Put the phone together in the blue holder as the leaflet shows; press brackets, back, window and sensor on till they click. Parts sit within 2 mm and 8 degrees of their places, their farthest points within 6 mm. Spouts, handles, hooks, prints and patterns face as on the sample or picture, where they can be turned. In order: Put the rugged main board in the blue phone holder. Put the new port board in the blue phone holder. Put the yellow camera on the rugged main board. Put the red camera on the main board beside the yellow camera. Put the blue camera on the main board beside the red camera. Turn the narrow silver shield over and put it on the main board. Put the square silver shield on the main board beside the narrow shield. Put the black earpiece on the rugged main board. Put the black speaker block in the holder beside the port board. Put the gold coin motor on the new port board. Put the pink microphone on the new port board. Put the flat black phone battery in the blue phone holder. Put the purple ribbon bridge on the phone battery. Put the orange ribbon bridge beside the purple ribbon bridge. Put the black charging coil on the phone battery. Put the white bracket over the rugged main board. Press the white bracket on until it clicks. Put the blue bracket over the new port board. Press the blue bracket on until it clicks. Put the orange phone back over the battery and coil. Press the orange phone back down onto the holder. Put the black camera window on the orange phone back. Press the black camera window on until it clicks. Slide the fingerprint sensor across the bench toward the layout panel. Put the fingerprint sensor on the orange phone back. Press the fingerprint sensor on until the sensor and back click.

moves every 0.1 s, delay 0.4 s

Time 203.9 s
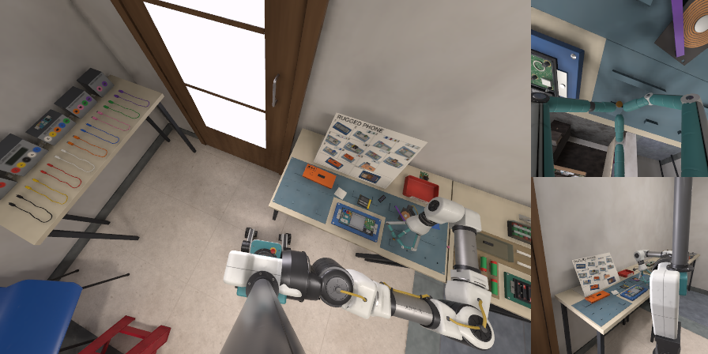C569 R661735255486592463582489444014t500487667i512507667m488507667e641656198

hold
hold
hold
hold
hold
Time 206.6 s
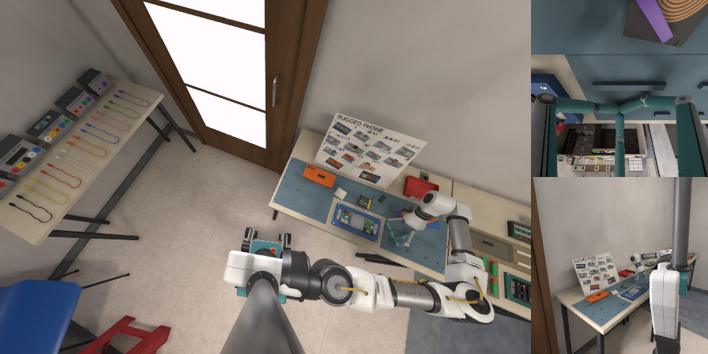C569 R660738253477583449562472426002t500493668i506503667m492505668e643654209

hold
Rt500501500
Rt500499500i501500500m499500500
Rt500495501i504502501m496502501
Rt500493501i506503501m494503501
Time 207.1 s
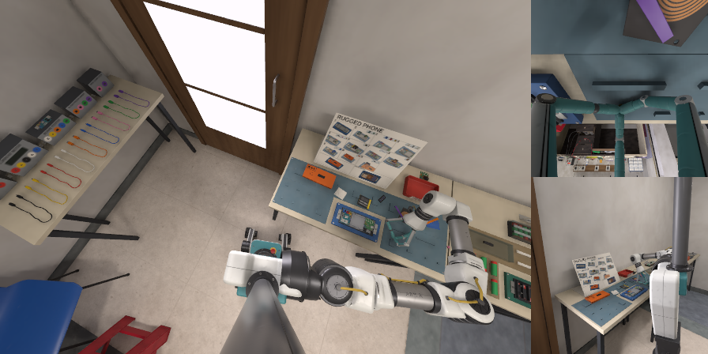C569 R660738253477583449562472426000t500494667i505503666m494504667e643654209

Ri506503501
Ri505503501
hold
Ri500501500
hold
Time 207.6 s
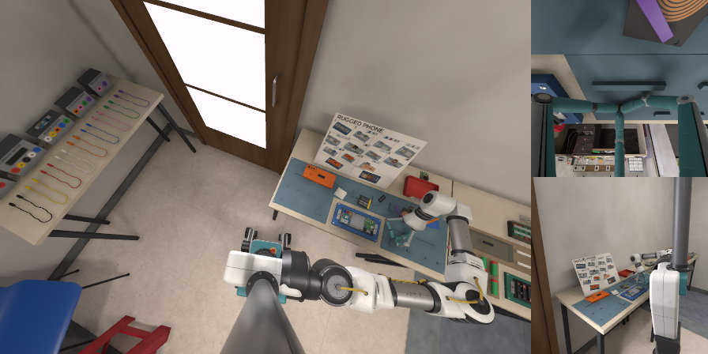C569 R660738253477583449562472426008t500489668i509505667m490506668e643654209

Ri499499500
hold
hold
R499495501
R500492503
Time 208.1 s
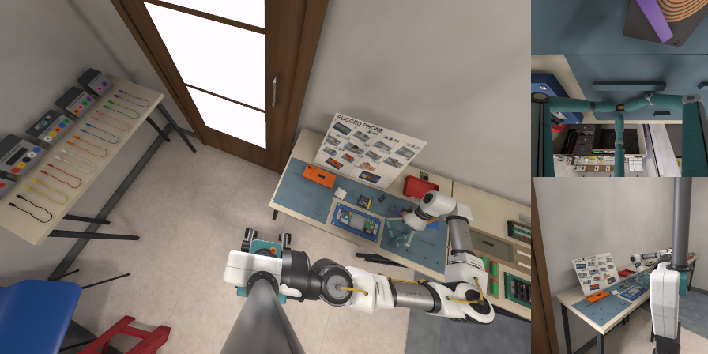C569 R660738253477583449562472426015t500487668i512508668m488507668e643654209

R501489505
R501489505
hold
R500495501
R499497500
hold
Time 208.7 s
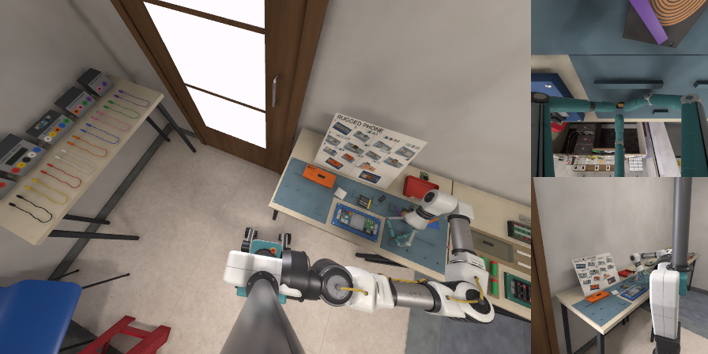C569 R661736254477583449562472426014t500487668i512507667m488507668e643654209

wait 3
R500495501500499500500t500495499i504503500m496503499
R501493502502497499500t500491499i508505500m493504499
R500492501506493497500i507504500
R499493499511489495500t500496500m496502500
R498495497515485494500
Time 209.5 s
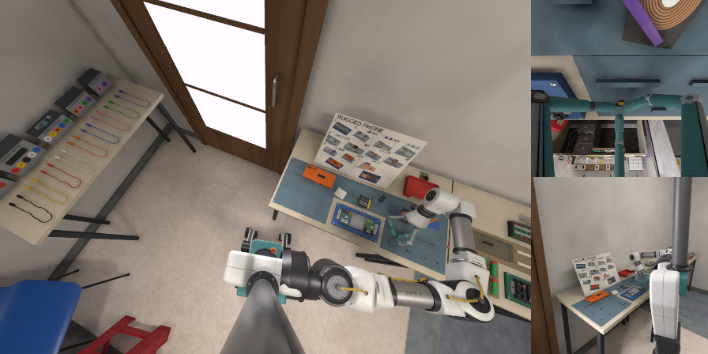C569 R661735255477583449562472426014t500487668i512507667m488507668e643654210

R498496496517482493500
R498497495518480492500
R498497495517480491500
R498497494516480490500
R498497495515480490500
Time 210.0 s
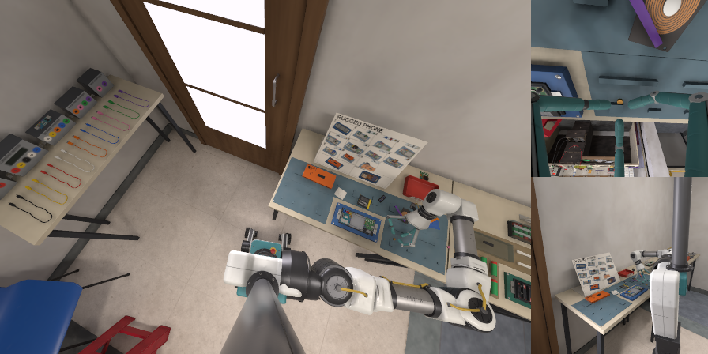C569 R662733255486588456568476431032t500477667i520511668m481511667e642654204

R498497495514481490500
R498498495512484491500
R498498496509488493500
R498499498507491495500
hold
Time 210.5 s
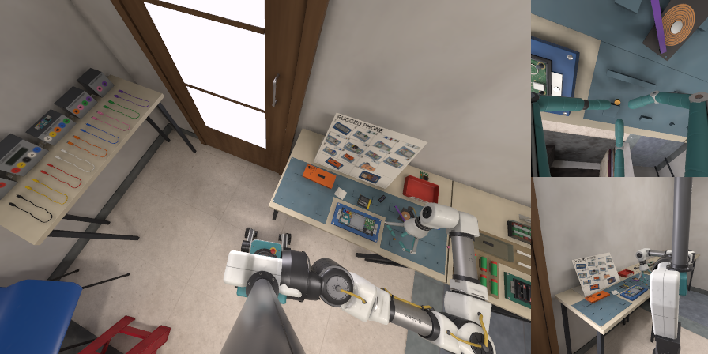C569 R663734255507597476583481447032t500477667i520511668m480511667e636657185

R499499499
hold
hold
hold
hold
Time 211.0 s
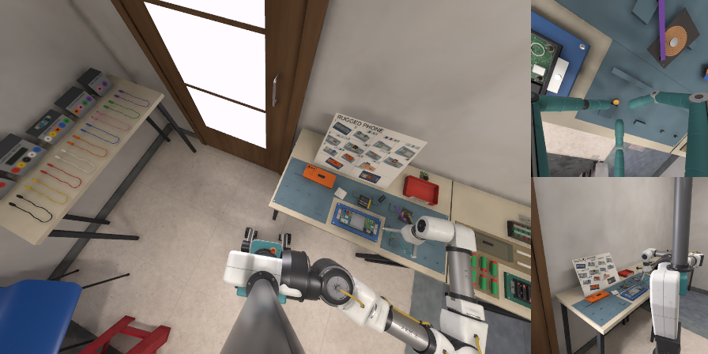C569 R664734255519598491589479459032t500477667i520511668m480511667e630659174

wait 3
R501503499
R502507498
R503511497500500501500
R503512497
R502511498
R501509499
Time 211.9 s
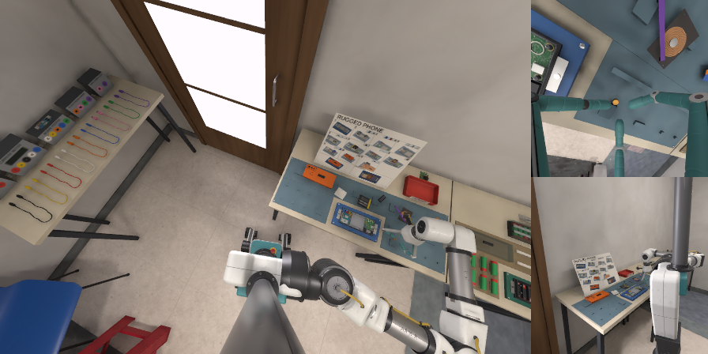C569 R664734255520598492589479460032t500477667i520511668m480511667e630659174

R500505499
R500502499
R502500498
R505499497
R508498495
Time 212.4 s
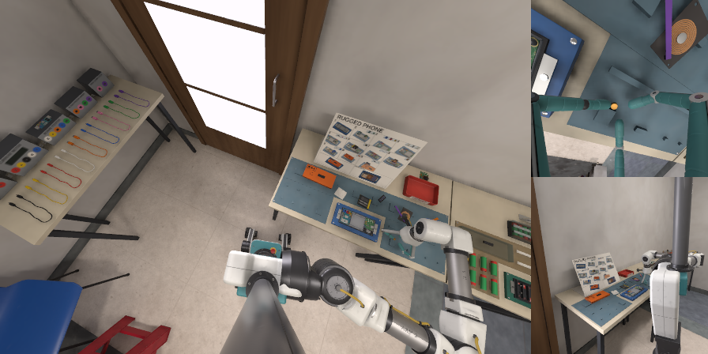C569 R666739254519598491589480460032t500477667i520511668m480511667e630658174

R509498495e499504499
R509498495
R507499495
R505499496
hold
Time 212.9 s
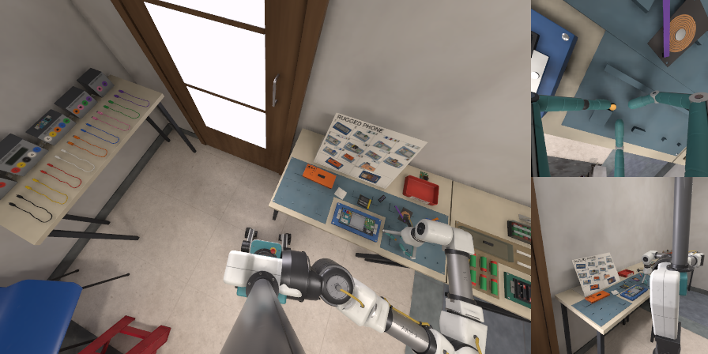C569 R668740254519598491589480460032t500477667i520511668m480511667e630658174

hold
hold
hold
R498494500500501500500t500505500i496497500m504498500
R497491500501503501500
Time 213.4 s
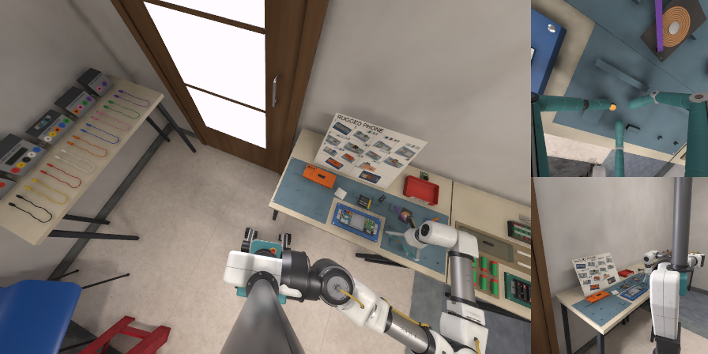C569 R670739252519598492589480460032t500477667i520511668m480511667e630659173

R495489501503510503500t500505500i496498500m504498500
R495490500505518505500t500505500i495498500m504498500
R495490500507526507500t500501500i499500500m501500500e499506499
R495490500508530509500t500506497i492495496m507496496e498508498
R495491500507529509500t500501500i499499500m501499500e498508498
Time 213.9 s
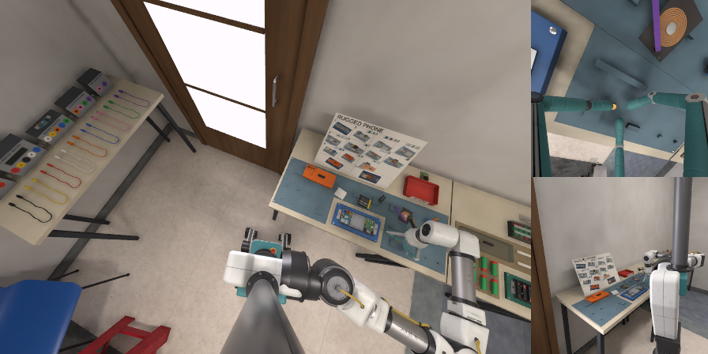C569 R670738252518598492589480458024t500482667i516509668m484509667e630659173

R495493500506525508500t500504498i495497497m505497498e499508500
R495495500504519506500t500498502i502501502m498501502
R496496500503513504500
Ri503502502m498501502
R498497500501503501500
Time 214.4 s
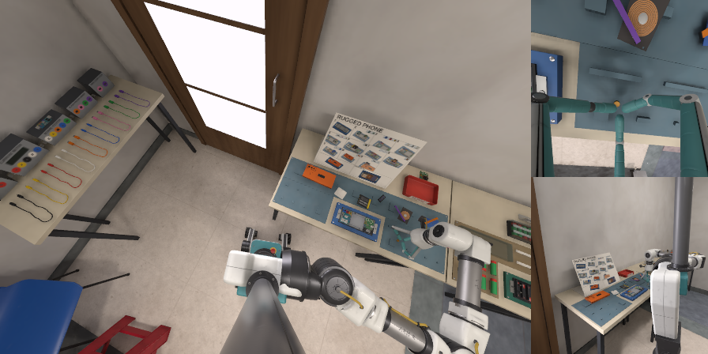C569 R668735254506600497570494429012t500488666i510506666m489507666e629661173

hold
hold
hold
hold
hold
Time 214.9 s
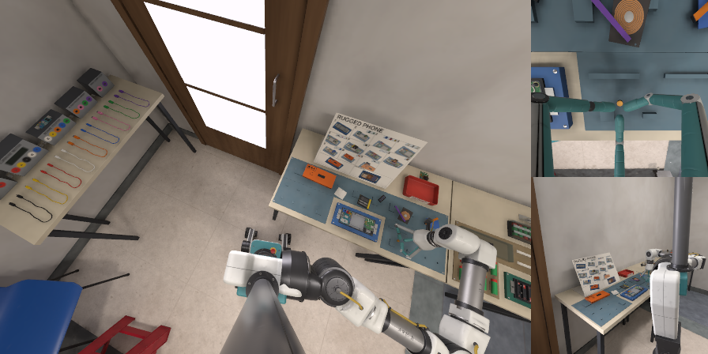C569 R666734254501600500559499419015t500486667i512507667m488507667e628662172

R499499499
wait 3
R499503499
R500507498
R500511498
R500512498
R499511499
R499510499
hold
hold
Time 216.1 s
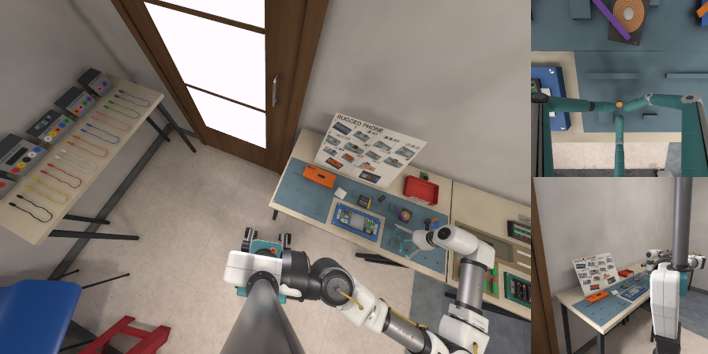C569 R667736253500600499559499419015t500486667i512507667m488507667e628662172

hold
hold
Rt500503500i498499500m502499500
Rt500505500i496497500m504497500
Rt500505500
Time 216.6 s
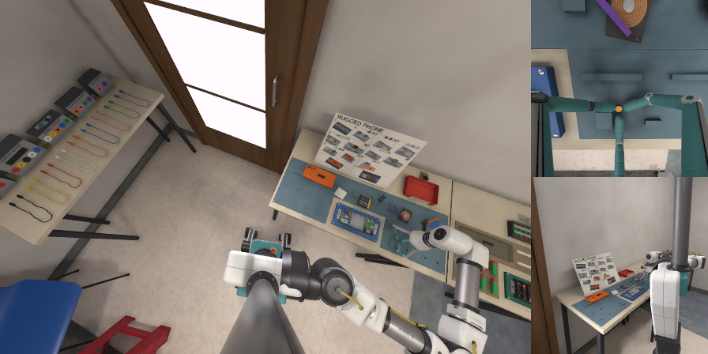C569 R667740253500600500559499419015t500486667i512507667m488507667e628662172

Rt500505500i496498500m504498500
Rt500501500i499500500m501500500
Rt500500499i498499498m502499498
Rt500500499i498499498m502499498
Rt500501500i497499499m503499499
Rt500502500
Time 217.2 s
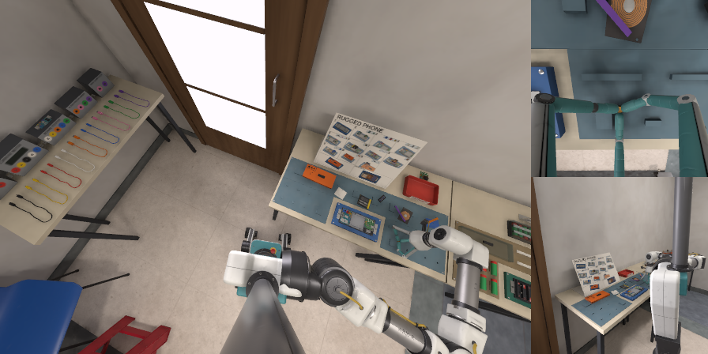C569 R667740253500600500559499419005t500493667i509505668m491505668e628662172

hold
hold
hold
R499497500
R499493500e501504502
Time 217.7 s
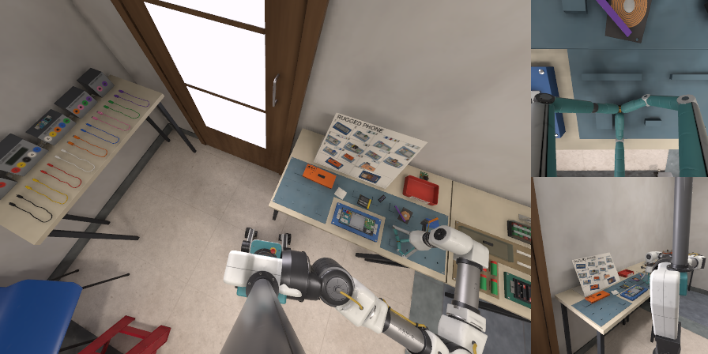C569 R667740253500600500559499419005t500492667i508505668m492505668e628662172

R499489500
R498484500501502500500
R496481501501504500500
R490475505500513501500
R483472511500522500500
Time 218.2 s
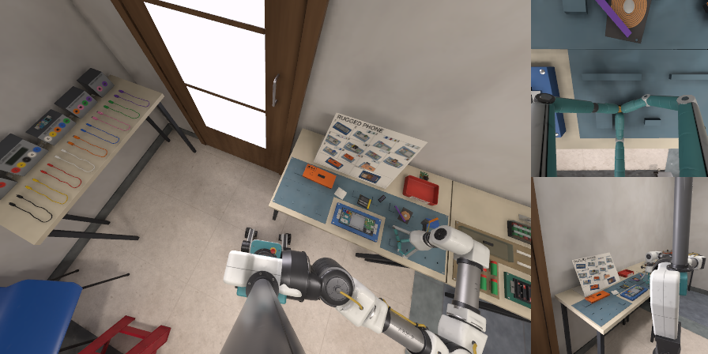C569 R667739253500600499559499419005t500492668i508505668m492505668e628662172

R472476519499532500500e508499512
R462484526499538500500e508501514
R454492531499542500500e511501518
R451497534500543500500e512498520
R450499534500543500500e513496523
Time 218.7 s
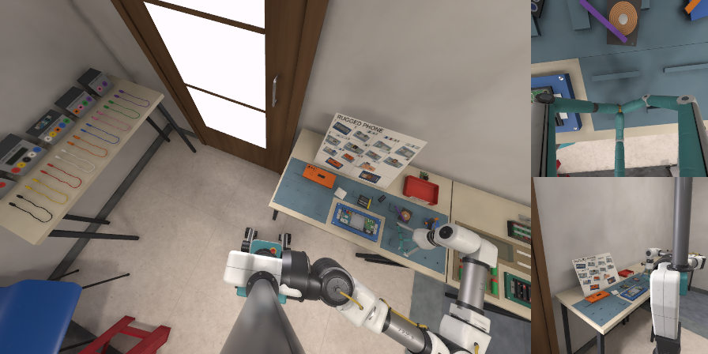C569 R664731255500600500545500411005t500492668i508505668m492505668e628662172

R452500533500542500500e513496525
R458502528500536501500e512496524
R467504522500529501500e509498518
R479508513500518500500
R488511506
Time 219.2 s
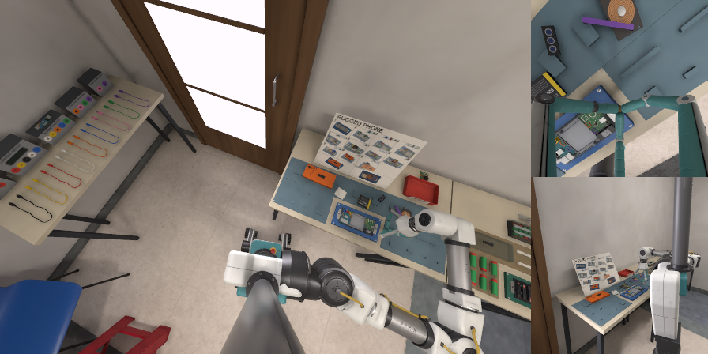C569 R646729268501600499490499401005t500492668i508505668m492505668e633661179

R494509502
hold
hold
Ri498498499m502498499
hold
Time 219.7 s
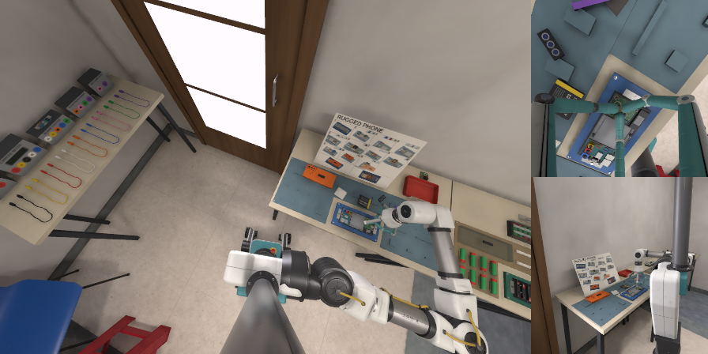C569 R636732275500600499459499409005t500492668i508505668m492505668e637660187

hold
hold
R499502500
R500505500
R500506500
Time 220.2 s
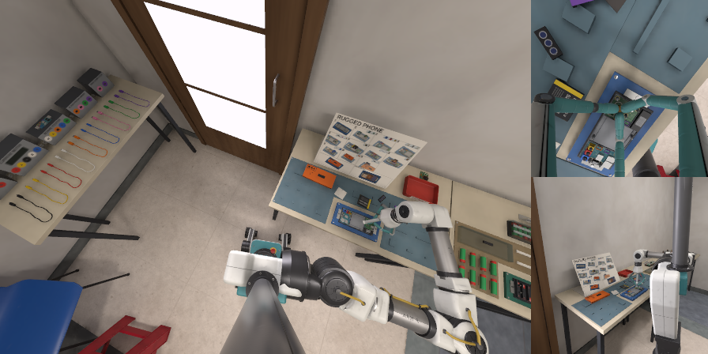C569 R636733276500600499459499409005t500492668i508505668m492505668e637660187

R499506500
R499504500
R499503500
R499502499
R499501499
hold
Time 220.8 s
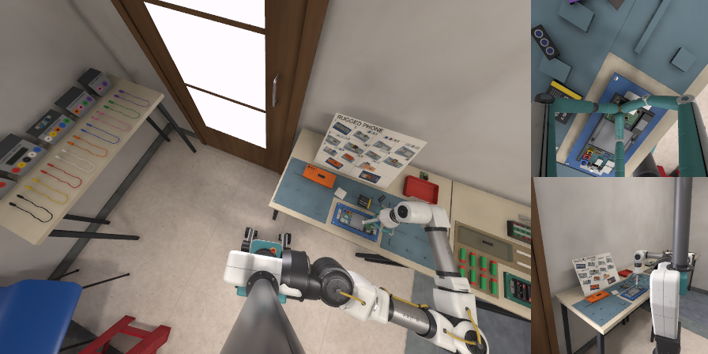C569 R636735276500600499459499409005t500492668i508505668m492505668e637660187

hold
hold
hold
hold
hold
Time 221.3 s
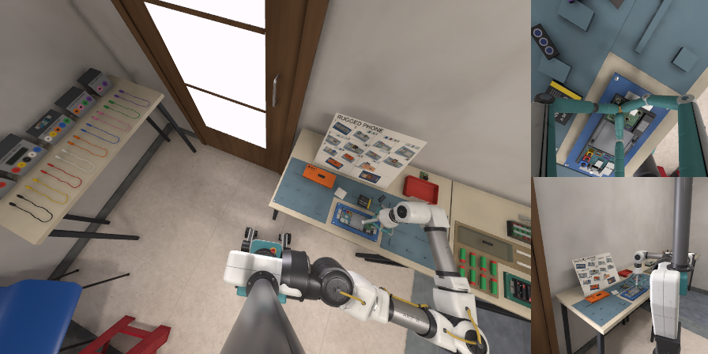C569 R636736276500600499459499409005t500492667i509505668m492505668e637660187

hold
R499500499t500501500i498499499
R499499499t500501500i499500500m501500500
Rt500499500i501500500m499500500
R499498499t500498500i501501500m499501500
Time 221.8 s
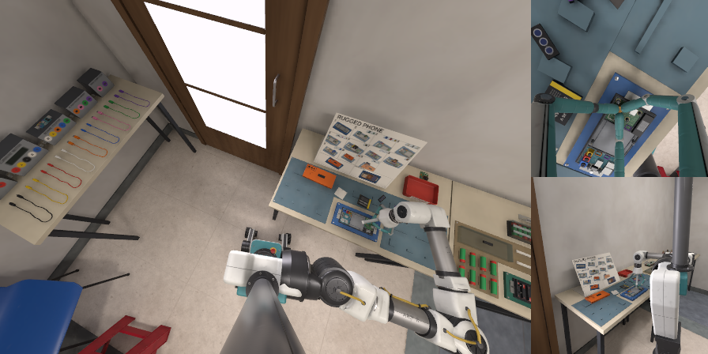C569 R636736276500600499459499409005t500492667i509505668m491505668e637660187

R499496499t500497500i502501500m498501500
R499494499m498501500
R499492499t500498501
R499492499t500499500m500500499
Rt500499500i500500499
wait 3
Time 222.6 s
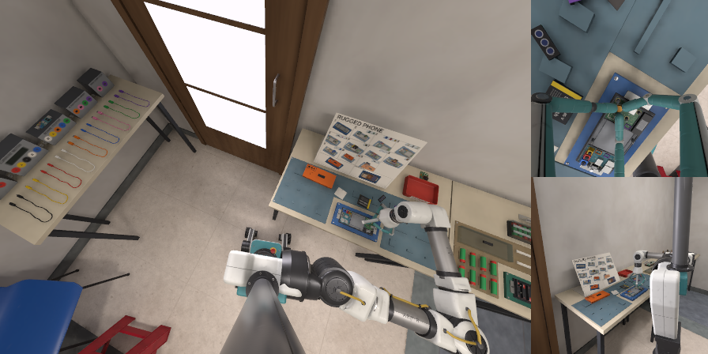C569 R636735276500600499459499409010t500489667i510506668m489506668e637660187

hold
R498498501t500505500i496498500m504498500
hold
Rt500505500i496498500m504498500
R498499500t500505500i496498500m504498500
R498502500i496498500m504498500
R498505500t500502499i498498499m502498499
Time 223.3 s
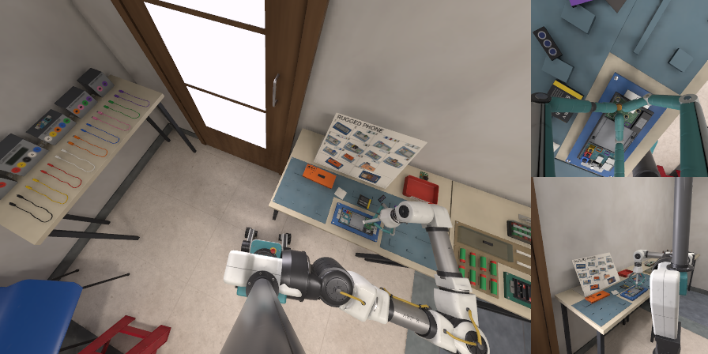C569 R636734276500600499459499409008t500490667i509505667m491505667e637660187

R499508499t500503498i496497498m504497498
R499509499i496497497m504497497
R499509499
R499509499t500504498i495497497m505497497
R499509498t500507497i491495495m509495495
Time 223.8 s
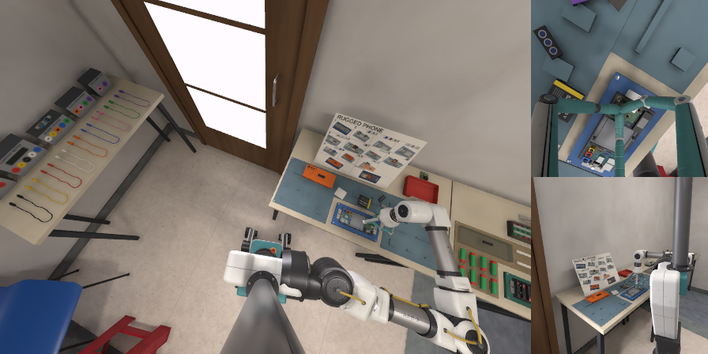C569 R636734276500600499459499409000t500495668i506503668m494503668e637660188

R499509498t500508496i489494494m511494494
hold
hold
Rm510494496
hold
